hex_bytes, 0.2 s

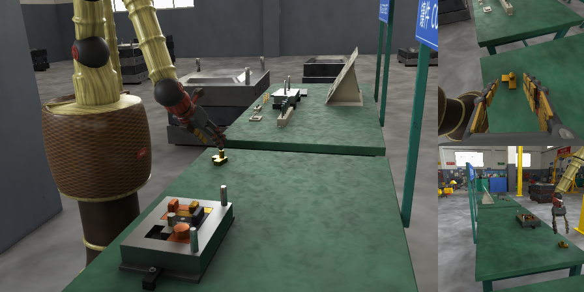R -46 404 1235, 38 72 57, 84 0 -55, 62. Camera 501, -2 33 95, 100 5 0

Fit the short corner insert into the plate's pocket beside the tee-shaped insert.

8168098FB7E5802821BD2
